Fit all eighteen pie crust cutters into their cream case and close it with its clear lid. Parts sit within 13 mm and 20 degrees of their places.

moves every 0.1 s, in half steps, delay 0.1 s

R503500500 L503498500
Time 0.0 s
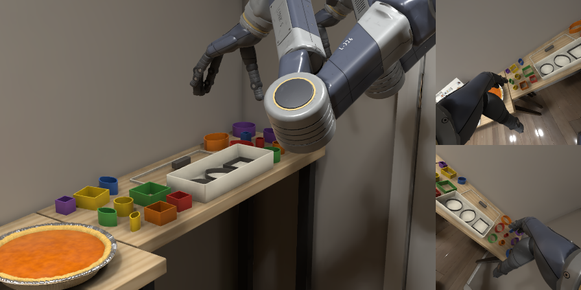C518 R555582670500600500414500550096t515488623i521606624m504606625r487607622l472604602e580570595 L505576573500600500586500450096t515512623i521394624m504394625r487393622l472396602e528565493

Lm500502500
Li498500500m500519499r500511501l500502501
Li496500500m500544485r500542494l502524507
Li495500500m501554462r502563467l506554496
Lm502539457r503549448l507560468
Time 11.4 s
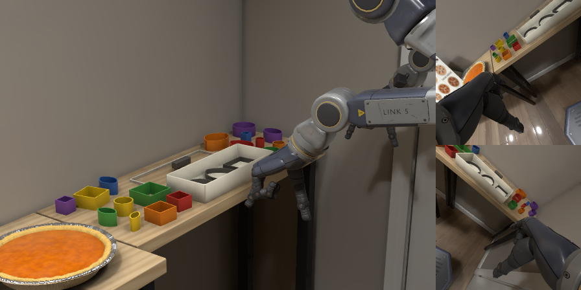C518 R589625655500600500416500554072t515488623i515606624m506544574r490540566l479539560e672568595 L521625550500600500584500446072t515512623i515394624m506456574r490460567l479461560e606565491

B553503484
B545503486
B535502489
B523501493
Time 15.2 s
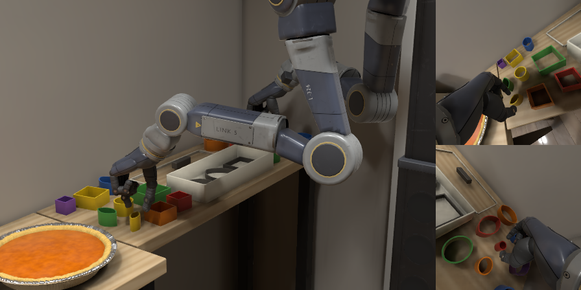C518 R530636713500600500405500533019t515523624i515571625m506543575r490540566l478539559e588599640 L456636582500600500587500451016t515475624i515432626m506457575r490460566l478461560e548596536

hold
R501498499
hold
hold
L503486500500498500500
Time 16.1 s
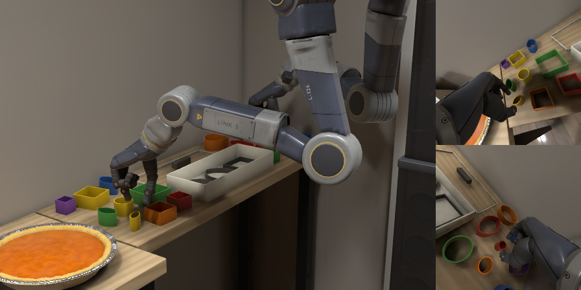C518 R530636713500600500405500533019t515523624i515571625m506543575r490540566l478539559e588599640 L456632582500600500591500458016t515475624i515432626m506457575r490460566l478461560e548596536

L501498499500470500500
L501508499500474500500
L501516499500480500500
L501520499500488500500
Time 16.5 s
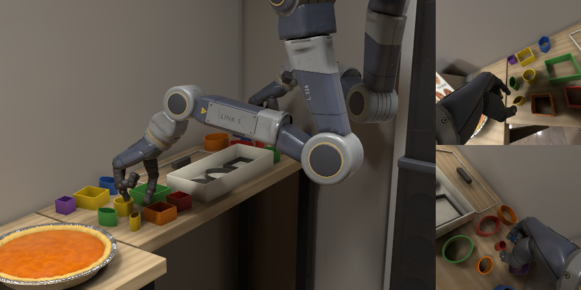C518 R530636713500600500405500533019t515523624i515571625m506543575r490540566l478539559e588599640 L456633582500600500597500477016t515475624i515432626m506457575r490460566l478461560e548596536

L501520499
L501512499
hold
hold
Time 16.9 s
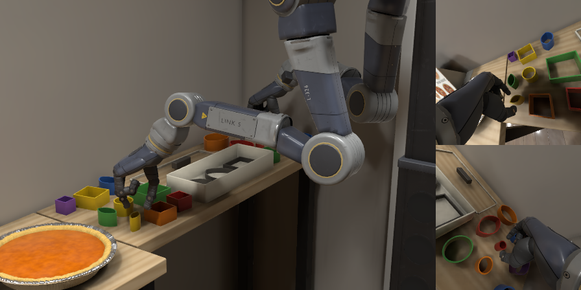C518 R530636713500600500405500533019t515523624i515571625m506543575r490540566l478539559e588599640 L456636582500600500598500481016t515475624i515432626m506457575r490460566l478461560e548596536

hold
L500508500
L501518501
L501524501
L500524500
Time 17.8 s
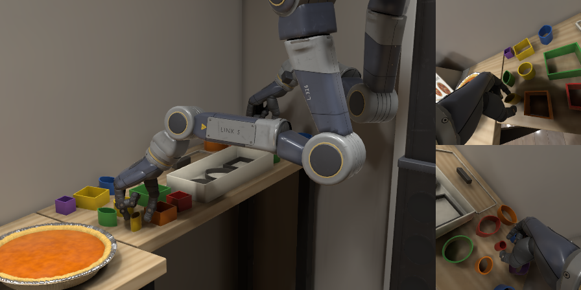C518 R530636713500600500405500533019t515523624i515571625m506543575r490540566l478539559e588599640 L456643582500600500598500480016t515475624i515432626m506457575r490460566l478461560e548596535

hold
Lt500495500i500506500
hold
Lt500495500i500507500
Lt500496500i501507500
Lt500499500i500503499
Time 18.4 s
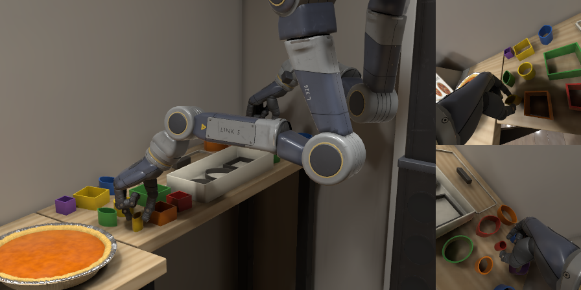C518 R530636713500600500405500533019t515523624i515571625m506543575r490540566l478539559e588599640 L456643582500600500598500480009t515471624i515437626m506457575r490460566l478461560e548596535

Lt501495499i501506498m500500499r500500499l501500499
Lt501490497i501509497m500500497r500500497l501500497
Lt502487496i502511496
L503488500m500500497r500500497l501500497
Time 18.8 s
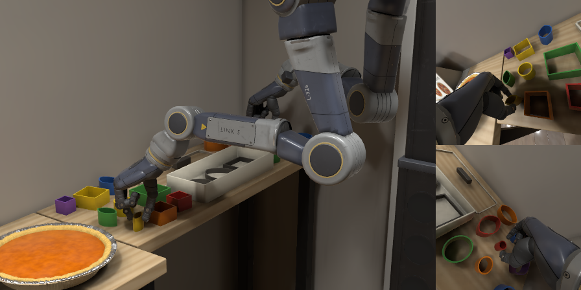C518 R530636713500600500405500533019t515523624i515571625m506543575r490540566l478539559e588599640 L456643582500600500598500480008t515471625i515439626m507456573r490460565l479461559e548596535

L503466500t501488497i502512496m500500497r500500497l501499497
L503446500m500500497r500500497
L503434500500502500500m500500497r500500497l500500498
L506444509500510500500m500500497r500500497l500500498
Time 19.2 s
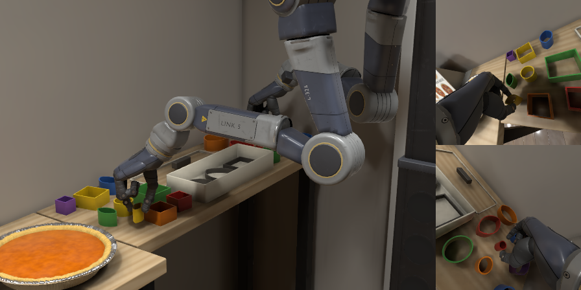C518 R530636713500600500405500533019t515523624i515571625m506543575r490540566l478539559e588599640 L456636582500600500598500481007t515470624i516440625m507456569r490460561l479460555e548596536

L511466523500522500500
L518486535500532500500m500500497r500499498l500499498
L524494544500536500500
L528498548500536500500m500500497l500499499e489500494
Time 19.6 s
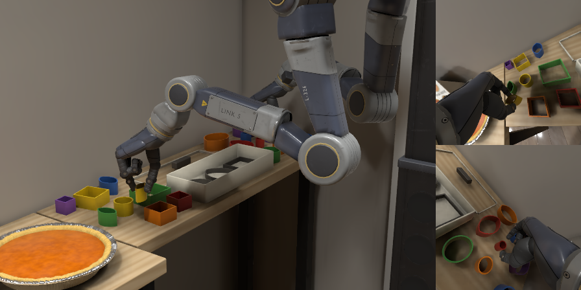C518 R530636713500600500405500533019t515523624i515571625m506543575r490540566l478539559e588599640 L458628587500600500594500466007t515470624i516440625m507456566r490460558l479460553e547597538

L529500550500536500500m500499498r499499499l500499499
L528502548500538500500
L528500548501538499500
L528498548501536499500m500500499r500498499l500499500
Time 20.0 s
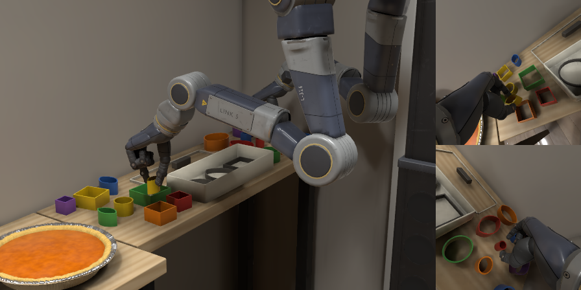C518 R530636713500600500405500533019t515523624i515571625m506543575r490540566l478539559e588599640 L464628598500600499581500441008t515470624i516440625m507455563r490459557l478459551e545597538

L529498547500536500500
L531500548500538500500
L531498548503538500500
L531498545503536500500
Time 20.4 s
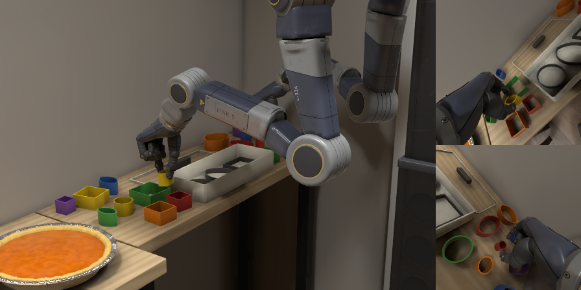C518 R530636713500600500405500533019t515523624i515571625m506543575r490540566l478539559e588599640 L470628609500600499561500421008t515470624i516440625m507455562r490457556l478458551e542598541

L531500545500536500500
L534500545500536500500
L534498545500536500500
L535498544500538500500
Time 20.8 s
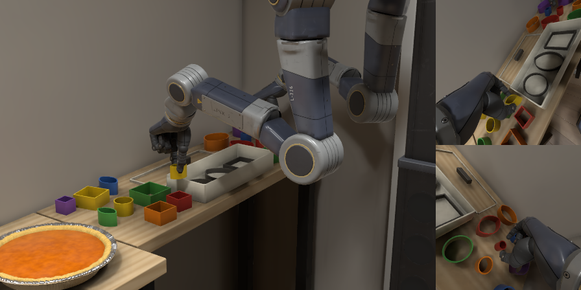C518 R530636713500600500405500533019t515523624i515571625m506543575r490540566l478539559e588599640 L476628619500600500537500407008t515470624i516440625m507455562r490457556l478458551e540599547

L534498543500538500500
L534498543501536499500
L537500543501536499500
L538500541500536500500
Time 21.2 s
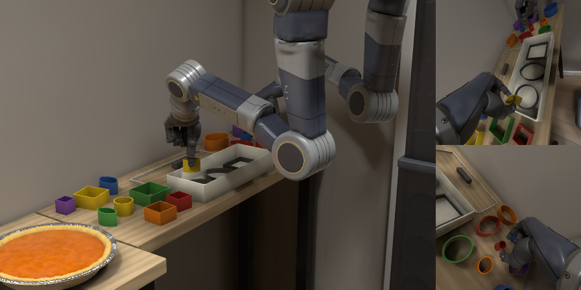C518 R530636713500600500405500533019t515523624i515571625m506543575r490540566l478539559e588599640 L483628629500600500509500400008t515470624i516440625m507455562r490457556l478458551e537600555

L537498540500536500500
L538498541500536500500
L538498541500538500500
L537498540500538500500
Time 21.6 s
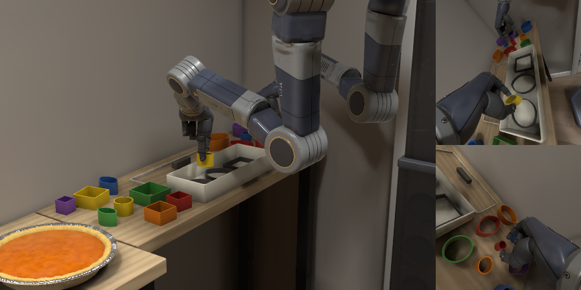C518 R530636713500600500405500533019t515523624i515571625m506543575r490540566l478539559e588599640 L491628639500600500482500402008t515470624i516440625m507455562r490457556l478458551e535599562

L538498538501536499500
L535500536501536499500
L531500531500534500500e494490542
L522502523500528500500
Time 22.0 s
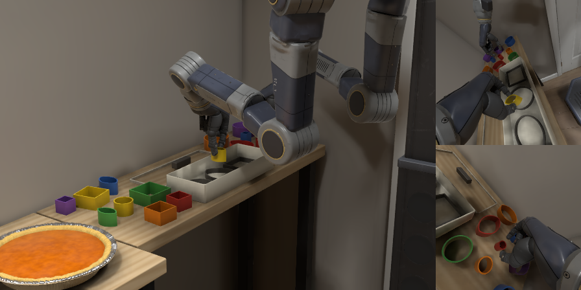C518 R530636713500600500405500533019t515523624i515571625m506543575r490540566l478539559e588599640 L499628648500600500455500411008t515470624i516440625m507455562r490457556l478458551e532598571

L514504511500520500500
L507504504
L503502500501502499500
hold
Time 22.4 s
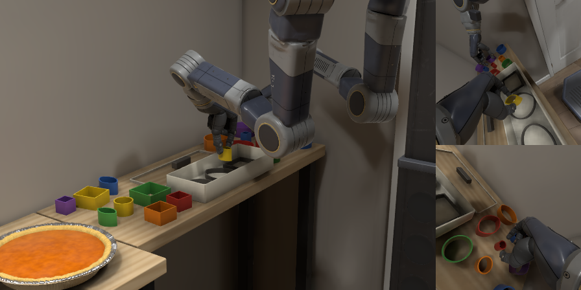C518 R530636713500600500405500533019t515523624i515571625m506543575r490540566l478539559e588599640 L502629652500600499442500419008t515470624i516440625m507455562r490457556l478458551e531596576

hold
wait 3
L501498496
hold
L500500497
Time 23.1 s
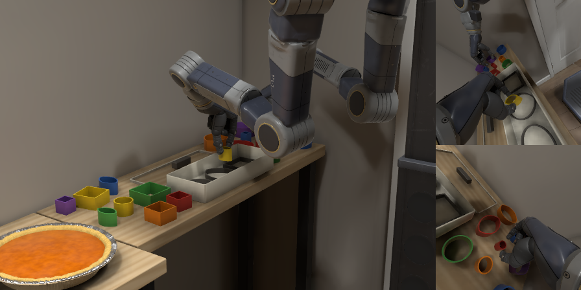C518 R530636713500600500405500533019t515523624i515571625m506543575r490540566l478539559e588599640 L502629652501600500442500419008t515470624i516440625m507455562r490457556l478458551e531596576

L500500497
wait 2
R501500499 L499506501499500501500
R500502500 L497514503499498501500
R500504500 L496516501
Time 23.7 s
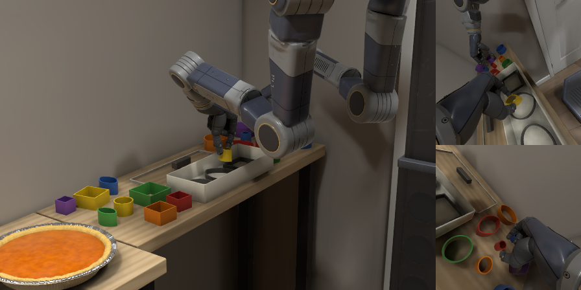C518 R530636713500600500405500533019t515523624i515571625m506543575r490540566l478539559e588599640 L502630652500600499442500419008t515470624i516440625m507455562r490457556l478458551e531596576

R499504499 L497516500500498500500
R499506499 L499516499
R499510499 L501518499
R500518500 L501522499
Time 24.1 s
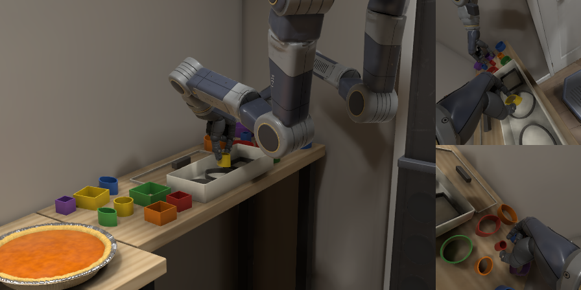C518 R530638714500600500405500533019t515523624i515571625m506543575r490540566l478539559e588599640 L501634653500600499443499418008t515470624i516440625m507455562r490457556l478458551e531596576

R500524500 L503526497
R501520499 L500526497
R501514496 L500522497
L500514497
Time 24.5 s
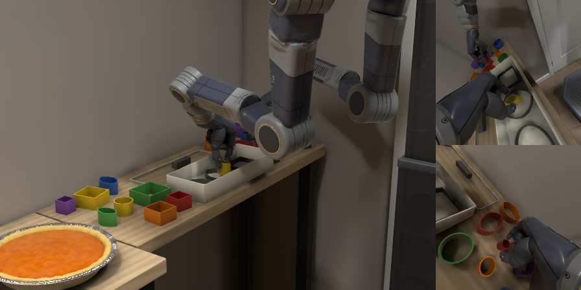C518 R529642714500600500405500533019t515523624i515571625m506543575r490540566l478539559e588599640 L502639653500600499443499418008t515470624i516440625m507455562r490457556l478458551e531597575

R500500497 L503508497
L501502499
hold
hold
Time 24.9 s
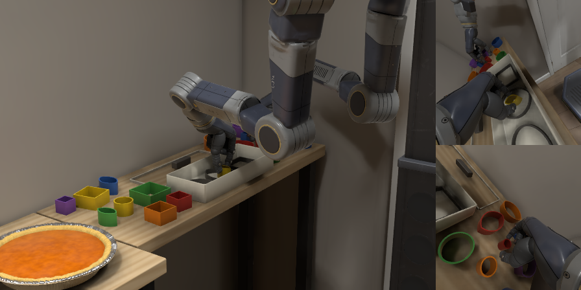C518 R529643714500600500405500533019t515523624i515571625m506543575r490540566l478539559e589599640 L502641653500600499443499418007t515470624i516440625m507455562r490457556l478458551e531597575

Rt500504500i500496500 Lt500494499i501506499
Lt501500500i500501500
Rt500504500i500496500 Lt500501500i500499500
Rt500504500i500496500 Lt500503500i500497500
Ri500496500 Lt500503500i500496500
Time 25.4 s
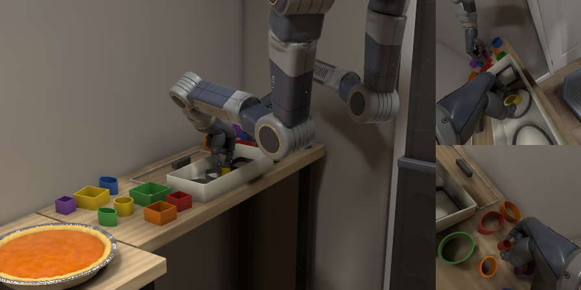C518 R529643714500600500405500533013t515527624i515567625m506543575r490540566l478539559e588599640 L502641653500600499443499418010t515472625i515438626m507455562r490457556l478458551e531597575

Rt500504500i500495500 Lt500505500i500493500m500500502r500501502l500501501
Rt500502499i500497499m500500499 Lt500503500m500501507r500503503l501502505
Rt500507498i501493498m500500497r500501498l501500498 Lm500502508r500502506l500501503
Rt501511497i502490497r500500497 Lm499501507r500501504l501501505
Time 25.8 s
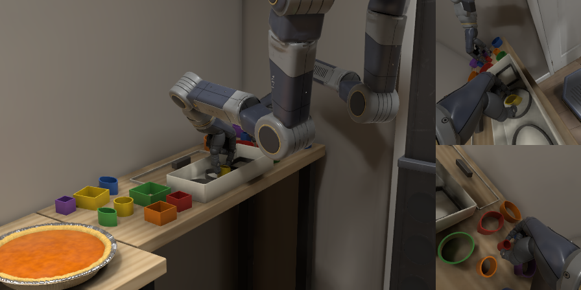C518 R529643714499600500405500533011t515528624i515565626m506543574r490540566l478539559e588599640 L502641653500600499443499418017t515476625i516432626m507456565r490459558l478459553e531597575

Rm500500497r500500497l501501497 Lm499500505l501501504
R501486499t501511497i502490497m500500497r500500497 L500488497m500500502r500500502
R501466499i501489497m500500497r500500497l501500498 L500468497m500499502r500500502l500500502
R500446497m500500497r500500497l500500498 L499456496r500500502l500500501
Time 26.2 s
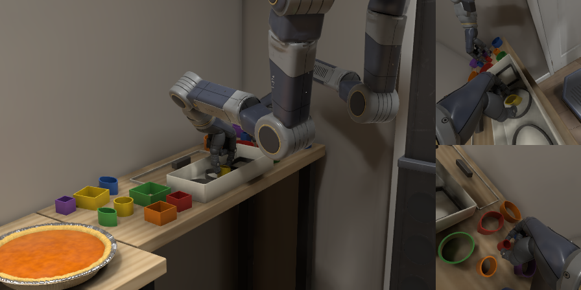C518 R529642714500600500405500533009t515530624i516564625m506544570r490540562l479540556e588599640 L502641653500600499443499418018t515476625i516430626m506457573r490460562l479461558e531597575

R500434494m500500497r500500497l500500498 L494458489501500501500r500500502
R494442477 L478468472503500506500m500500501r500500502
R482466450m500500497r500501497l500501498 L455486449504498507500
R472486423 L438496432507498507500
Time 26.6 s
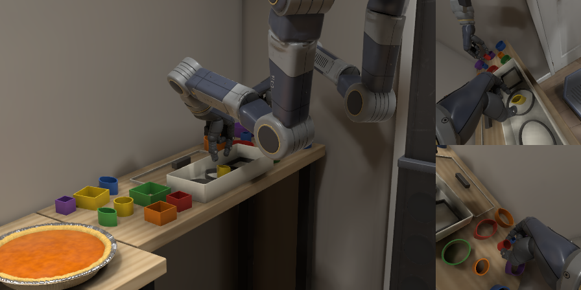C518 R529630712499600500405499533009t515530624i515564625m506544567r490540559l479540554e587599640 L499632650498600500443499418018t515476625i516430626m506456574r490460565l479461559e531597574

R464494404 L428500422508498509500
R460498397m500501498r499501499l500501499 L424500418507498510500
R458500395 L424500418506496511500
R457500397 L426500419504496510500e494500500
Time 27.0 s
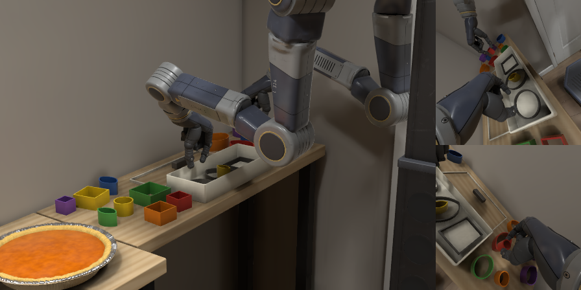C518 R522628693500600500405500533009t515530624i515565625m506544564r490541557l478541552e600600635 L484632634492599506444500417018t515476625i516430626m506456574r490460566l479461559e530598569

R454498399r500502499 L426500419506498509500
R453498401 L426500422507498510500
R451500402 L426500419506498511500
R448500405 L426500419506498511500
